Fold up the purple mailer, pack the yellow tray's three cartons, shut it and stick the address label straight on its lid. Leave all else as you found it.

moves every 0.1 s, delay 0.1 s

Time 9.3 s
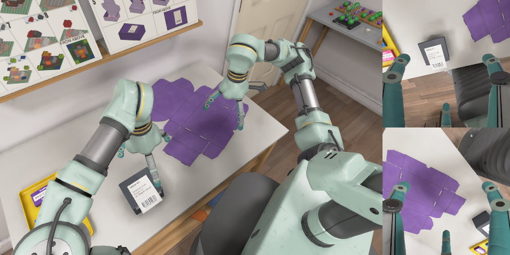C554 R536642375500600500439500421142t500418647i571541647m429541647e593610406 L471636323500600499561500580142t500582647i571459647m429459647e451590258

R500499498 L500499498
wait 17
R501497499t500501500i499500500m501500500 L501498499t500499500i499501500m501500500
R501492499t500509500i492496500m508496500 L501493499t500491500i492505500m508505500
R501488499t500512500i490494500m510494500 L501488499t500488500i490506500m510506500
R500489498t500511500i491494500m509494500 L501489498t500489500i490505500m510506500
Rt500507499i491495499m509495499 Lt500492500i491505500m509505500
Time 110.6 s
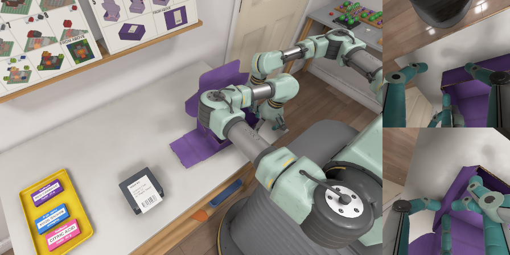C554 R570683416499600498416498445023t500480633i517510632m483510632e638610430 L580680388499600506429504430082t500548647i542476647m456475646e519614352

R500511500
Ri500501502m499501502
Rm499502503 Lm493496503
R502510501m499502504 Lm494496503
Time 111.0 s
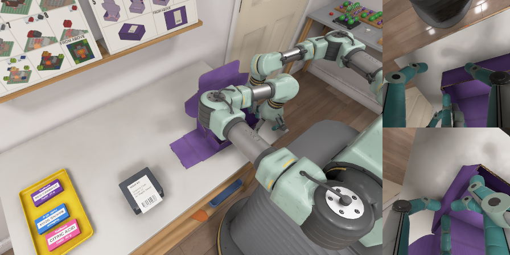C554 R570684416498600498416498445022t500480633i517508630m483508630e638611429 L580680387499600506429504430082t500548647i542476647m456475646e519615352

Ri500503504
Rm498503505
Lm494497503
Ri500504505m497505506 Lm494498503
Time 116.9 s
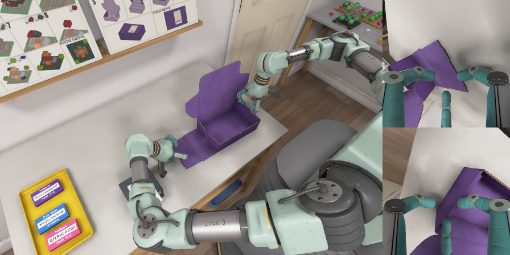C554 R572684417491599495417490445045t500470633i526516632m474516632e646613430 L490695361554576535436564458044t500530632i526485632m474485633e483637275

hold
Rm499499501
hold
Ri500499502
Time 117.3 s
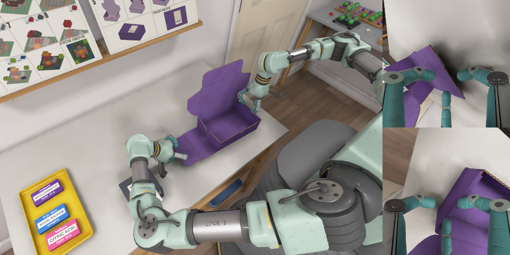C554 R573684417491599495417490445045t500470633i526516632m474516632e647613430 L490695361554577535436564458044t500530632i526485632m474485633e483637275

hold
Rm499498501
Ri501499502
L502498501
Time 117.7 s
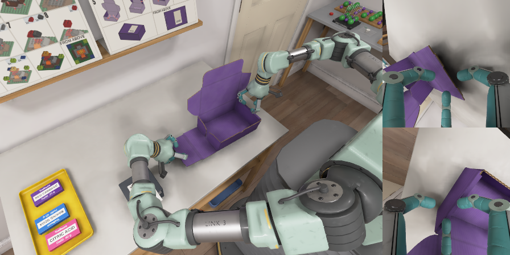C554 R573684417491599494417490445044t500470633i526515632m474515632e647613430 L490695361554577535436564458044t500530632i526485632m474485633e483637275

L502498502
hold
hold
Ri501501502m498500502
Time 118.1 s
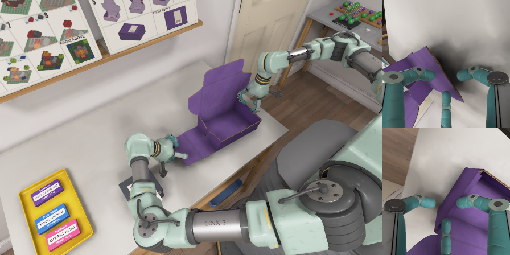C554 R573684417491599494417490445044t500470633i526514632m474514632e647613430 L491694362554577535436564458044t500530632i526485632m474485633e483637275

hold
hold
R503503500
R503503501 L503499501
L506499503
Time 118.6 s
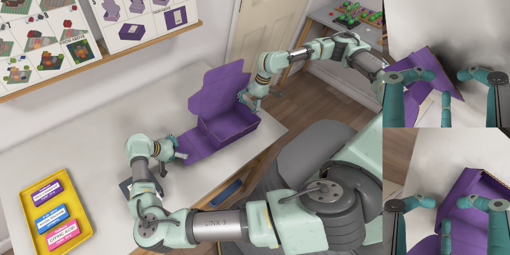C554 R573684417491599495417490445044t500470633i526515632m474515633e647613430 L491694362554577535436564458044t500530632i526485632m474485633e483637275

Ri501501502m498500501 L511499506
L515499508
Rm498501501 L517498510
Ri502501502 L515495509501500499500
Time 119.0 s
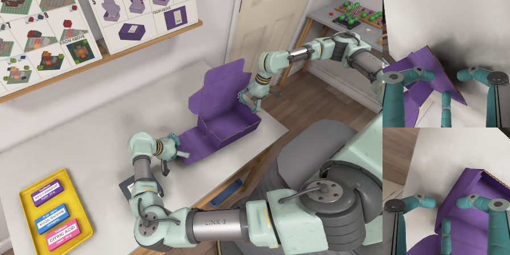C554 R573684418491599495417490445044t500470633i526515632m474515633e647613430 L493695363554577535436564458044t500530632i526485632m474485633e483638276

R501501500i502501502 L510493506
R495492497501497500500i502501502 L506493503501500499500
R485481493502493501500
R467475487504485503500m499500501
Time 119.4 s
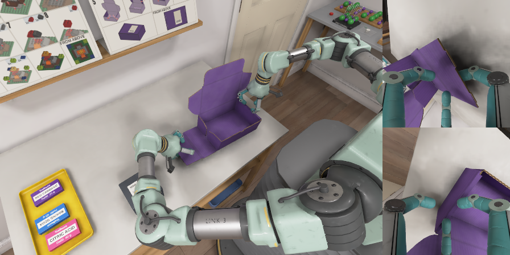C554 R573683418491599495417490445045t500470633i526515633m473515633e647613430 L497693366555576535436565458045t500530632i526485632m474485633e483638277

R454477481506479505500i499499499m501500500
R446490474507472506500m501499499
R447503470507470506500
R457520473505474505500
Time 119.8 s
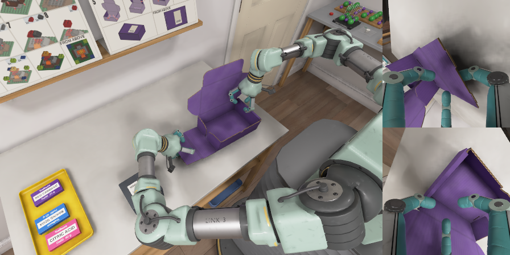C554 R558677412487599498433490427045t500470633i527515634m473515633e634610429 L497693366555576536437565458045t500530632i526485632m474485633e483638277

R469531480504481504500
R484541488502489502500
R494543494
R499541497
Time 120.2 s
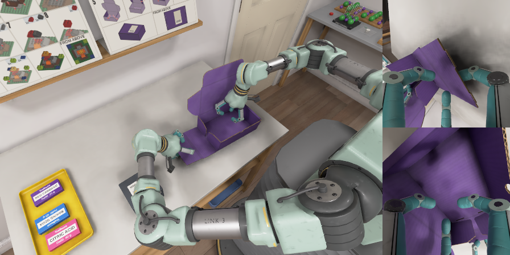C554 R545686404484599499455492411045t500470633i526515633m473515633e622619424 L497693366555576536437565459045t500530632i526485632m474485633e483638277

R501536499
R501530499
R501524500
R501514500
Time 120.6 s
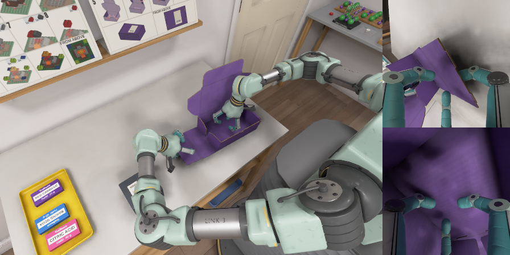C554 R545700403484599499456492411044t500470633i526515633m473515633e622629421 L497693366555576536437565459045t500530633i526485632m474485633e483638277

Rt500498502i500500501m501500500
R502509500t500500501i497498500m505498498
Rt500503500i493496498m508496496
Ri494496499
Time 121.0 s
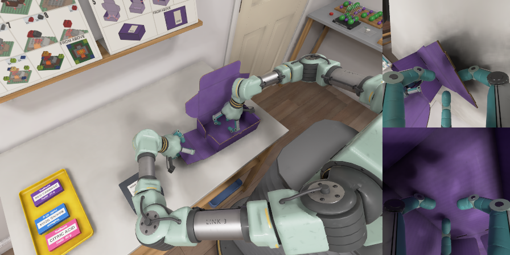C554 R544702404484599500456492411041t500471630i524515630m476514632e621630420 L498693366555576536437565459045t500531633i526485632m474485633e483638277

Ri498498501m502499500
Rt500500503i502500503m498501502 Lt500499500
Rt500499503i504501503m496502502 L502493501501500499500
Rt500498503m496502501 L505483503502500497500
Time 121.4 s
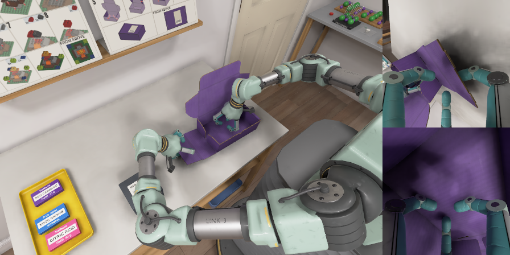C554 R545702404484599500456493411033t500473629i520512629m480512630e621630420 L498693366555576536437565459045t500531633i526485632m474485633e483638277

Ri505502503m497502501 L509473506
Rt500498504 L514466508
L518464511499500502500
L524463514498500504500
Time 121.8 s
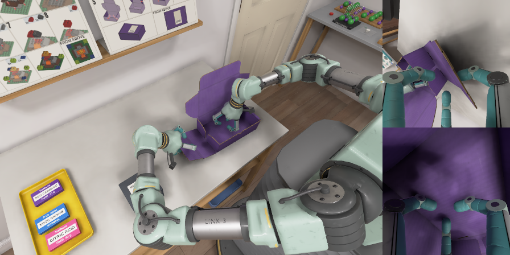C554 R544702404484599500456493411036t500473629i520512629m476514632e621630420 L500685368557574537439568460045t500530633i526485632m474485633e482636277

Rt500497504i506503504 L528466518496500506500
Rm499501501 L532469520495500507500
L534475521494500508500
L535480522494500509500
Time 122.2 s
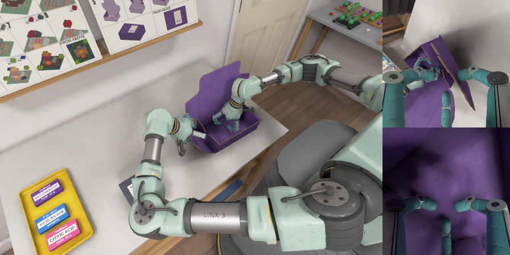C554 R544702404484599500455493411036t500473629i520512629m475514632e621630420 L508674373552578534434562457045t500530633i526485632m474485633e480630283

Rm499500500 L533485521494500510500
L531489520494500509500
L524493515495500507500
L515496509
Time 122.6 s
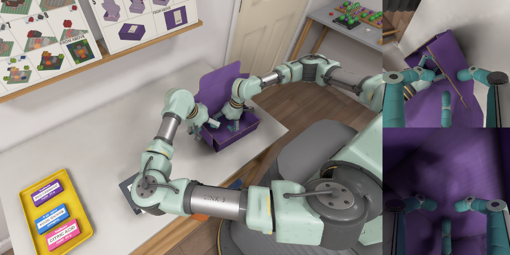C554 R544702404484599500455493411037t500473629i520512629m474515633e621630420 L520668380542586528428551453045t500530633i526485632m474485633e481624295

hold
L501499500t500499499
hold
hold
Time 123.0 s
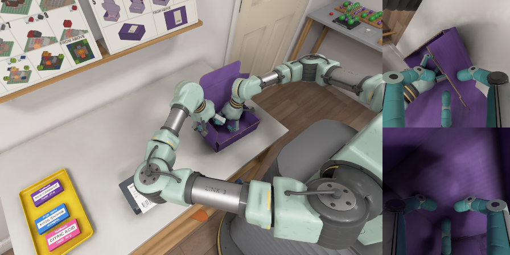C554 R544702404484599500455493411037t500473629i520512629m474515633e621630420 L523667383539588526426547451045t500530633i526485632m474485633e481623300

hold
hold
L500500500t500499500
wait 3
L485504492498500504500t500503501i503498502m497498502
L470509483496500507500t500507509i510494512m490494512
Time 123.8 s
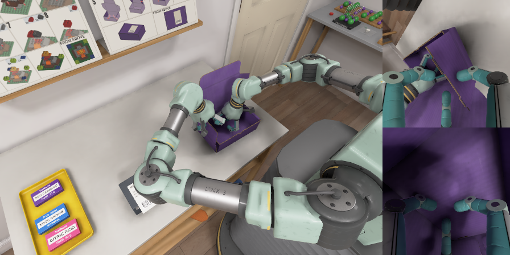C554 R544702404484599500455493411037t500473629i520512629m474515633e621630420 L523668383540588526426547451044t500529632i526485632m474485633e481623300

L455508473494500509500t500524516i514492513m486491513
L451503468495500508500t500523514i512493510m488493510
L447499465497500506500t500518507
L446500464499500505500t500501500m498499501
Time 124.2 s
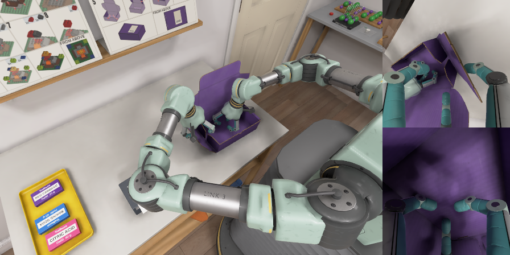C554 R544702404484599500455493411037t500473629i520512629m474515633e621630420 L510670375532593521423538449079t500551647i540477645m460477646e479620293

L444503464501500503500t500494497
L448508466503499502500
L461520476504499499500
L478532488504500497500
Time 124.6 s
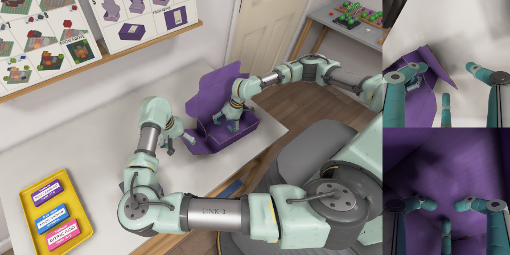C554 R544702404484599500455493411037t500473629i520512629m474515633e621630420 L490671362528594522421535449082t500550647i542475647m458476647e477619279

L493541499503501495500
L500541504502500495500
L503528504
L503514502
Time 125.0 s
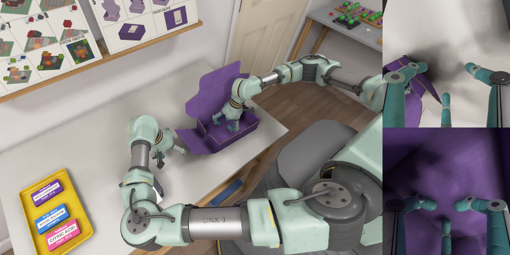C554 R544702404484599500455493411038t500473629i520512629m474515633e621630420 L485684359532591525423541451081t500549646i542475647m458476647e479626276

hold
L501499500500500500500
hold
hold
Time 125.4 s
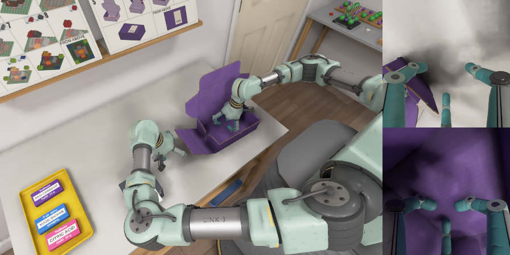C554 R544702404484599500455493411038t500473629i520512629m474515633e621630420 L485688360533591526424542451081t500549646i542475647m458476647e479628276

L514495508505500493500
L526492515510500486500
L537488521513500480500
L538486523513500479500
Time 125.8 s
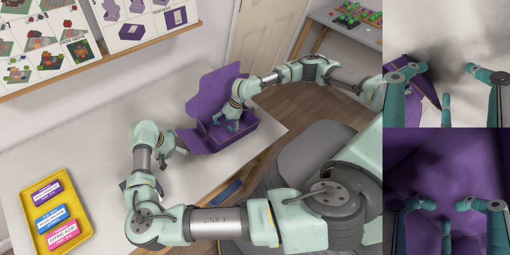C554 R544702404484599500455493411038t500473629i520512629m474515633e621630420 L489687362540587530427550453081t500549646i542475647m458476647e480629276

L540487526513500480500
L541490527513500481500
L541496526512500482500
L539500525510500484500
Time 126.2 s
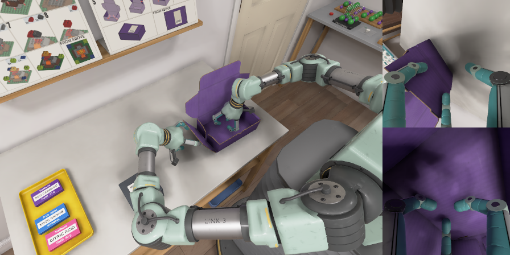C554 R544702404484599500455493411038t500473629i520512629m474515633e621630420 L503682371559569543442573463081t500549646i542476647m458476647e482636277

L537496523507500490500
L535491522502500497500
L533489521497500505500
L531494520492500512500
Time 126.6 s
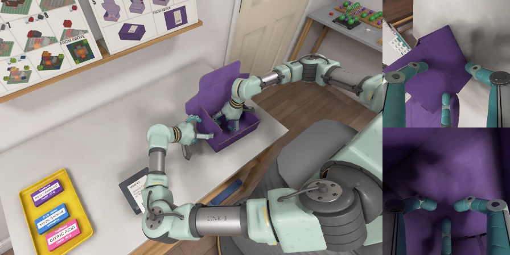C554 R544702404484599500455493411038t500473629i520512629m474515633e621630420 L516681380568555548453583471080t500549646i542478646m458476647e486643282

L528503517487500519500i501496501
L522509514486499523500i501496501e496476537
L512509508489499518500i501497500
L505505503i501499500
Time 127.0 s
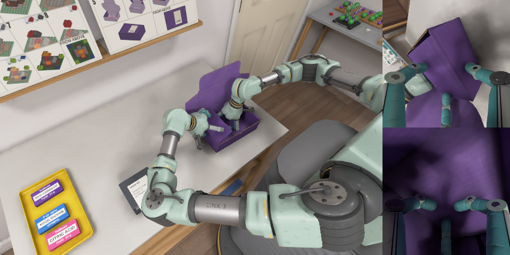C554 R544702404484599500456493411038t500473629i521512629m474515633e621630420 L525681386556572540439569461081t500549646i542475647m458476647e485637293

hold
Lt500498500i501501500
Li501502500
L501501500500500501500t500499500i498504500m504502500
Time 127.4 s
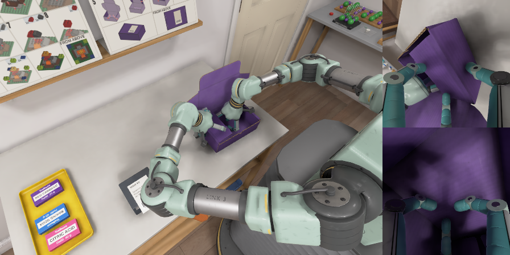C554 R544702404484599500456493411038t500473629i521512629m474515633e621630420 L526682387550579536434562458083t500550646i542473646m458476647e484634296

L501502501498500505500t500500501i491508493m510506491
L502504501495500509500m510506490
L503507502492499513500i490508490m511506488
L503510502490499515500i494505494m504502494
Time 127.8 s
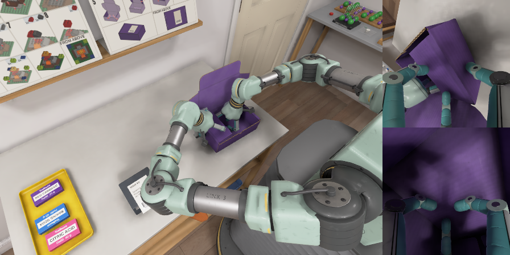C554 R544702404484599500456493411038t500473629i521512629m474515633e621630420 L526683387546582535431558456071t500550647i536478641m467481640e484633298

L503513502489499516500t500500499i493506494m504502496
L502515502489500517500i494505496
L502517502489500518500t500494499i493505500m504503499
L500519501489500518500i495504502
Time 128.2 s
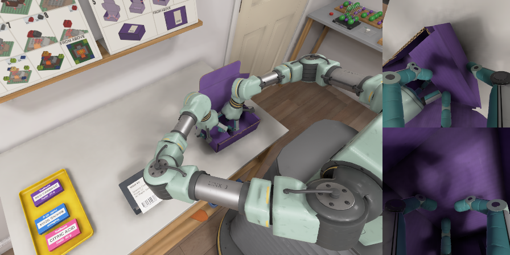C554 R544702404484599500456493411036t500473629i521513629m476513632e621630420 L527686387531592524423539450062t500552647i529482632m473484633e486629307

L499520500488499518500t500493500i495504501m504502499
L498518499489499517500t500494500i496504499m503502498
L497515498489499518500t500495500m503502498
L496512497489500517500t500496499i497503498m503502498
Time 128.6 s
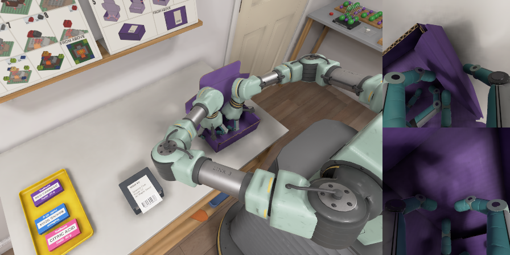C554 R544702404484599500456493411038t500473629i521512629m474515633e621630420 L527693387511599511417515446049t500544646i524485633m477487631e490626318

L495509497490500516500t500497499i497503499
L495508497492500513500t500495498i494504496m504503498
L496506497494500510500t500488493i494504496m504503498
L498504498496500507500t500498496i506497502m493496504
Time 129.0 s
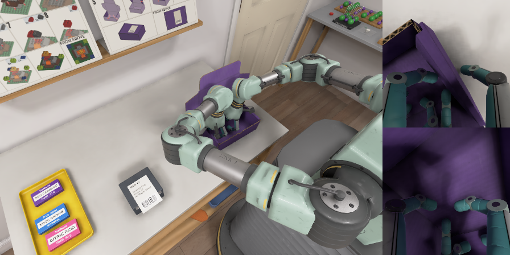C554 R544702404483599500456493411038t500473629i521513629m474515633e621630420 L525697386492600498417492445041t500538645i520487631m481489629e495623328

Lt500497494i510496504m490494505
Lt500498492i512495504m489494505
Lt500497493i508497502m494497502
R500499499500500500500 L500499499i506499501m500500499
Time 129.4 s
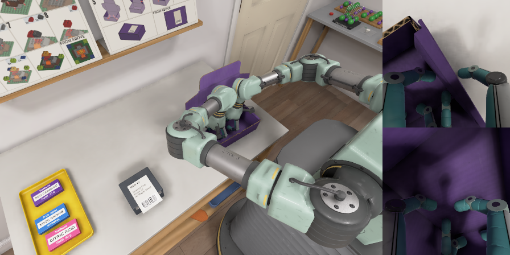C554 R544702404483599500456493411038t500473629i521513629m474515633e621630420 L524698386485599495418485445046t500531637i526484632m473484633e497622330

hold
Li501501501m503502499
Li500502501
Li499502500m502502499
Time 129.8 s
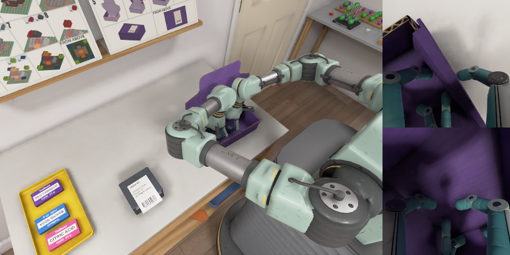C554 R544701404484599500456493411040t500472631i523513631m474515633e621629420 L524698386486599495418485445049t500530633i530482633m473484633e497622330

R502503499 Li498502500
R503508498499500501500 L500499498i498503500
R504510497498500502500 L499499497499500501500i497503499m501502500
R504510497 L499499498i497503499m500501500
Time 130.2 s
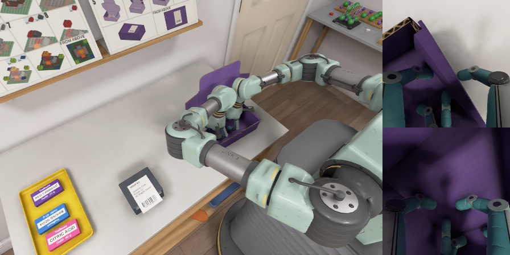C554 R544702404483599500456492411040t500472631i523513630m474515633e621630420 L524698386486599495418485445047t500531633i529483634m474485632e497622330

R504510497 Li497503498
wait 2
Li498503499m499500501
L500500499499501498500t500497500i495503500m504502501
L500501499497502495500m504502500
